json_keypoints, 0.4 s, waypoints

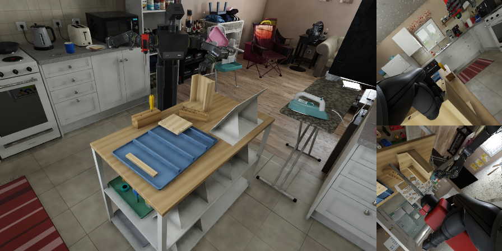R 483 -288 1219, 100 5 -4, -5 99 -10, 31, tips 13 -3 105, 21 44 100, 4 38 100, -12 40 99, -24 48 90. L 566 91 1043, 10 -35 -93, -46 81 -35, 0, tips 18 -37 68, 14 -43 106, 5 -37 62, -8 -33 56, -18 -32 50. Base. Camera 2029 -511 1646, -77 29 -57, 30 95 7
{"right": {"points": [363.3, -293.7, 1224.0, 484.3, -313.8, 1221.8, 481.8, -262.6, 1216.5], "thumb": [13.2, -2.8, 105.5], "index": [21.3, 44.4, 99.9], "middle": [3.8, 38.1, 99.9], "ring": [-12.1, 39.8, 98.8], "little": [-23.7, 47.8, 89.5]}, "left": {"points": [553.4, 132.7, 1154.9, 561.3, 99.2, 1039.6, 570.6, 82.9, 1046.6], "thumb": [17.8, -37.5, 67.9], "index": [14.1, -43.2, 105.5], "middle": [5.2, -36.9, 62.1], "ring": [-8.2, -33.5, 55.7], "little": [-18.2, -32.4, 50.3]}, "base": [0.0, 0.0, 0.000]}

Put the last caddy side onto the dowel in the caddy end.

{"right": {"points": [368.7, -293.9, 1223.3, 489.4, -306.6, 1219.5, 487.6, -270.3, 1215.8], "thumb": [9.7, 22.8, 107.8], "index": [16.3, 31.6, 92.8], "middle": [4.6, 31.4, 94.8], "ring": [-8.5, 31.6, 93.2], "little": [-20.3, 41.5, 86.5]}, "left": {"points": [559.5, 128.5, 1183.5, 564.7, 97.3, 1067.4, 574.0, 80.8, 1073.9], "thumb": [18.1, -37.8, 68.2], "index": [15.4, -33.6, 102.4], "middle": [5.2, -36.9, 62.0], "ring": [-8.2, -33.5, 55.6], "little": [-18.2, -32.4, 50.2]}}
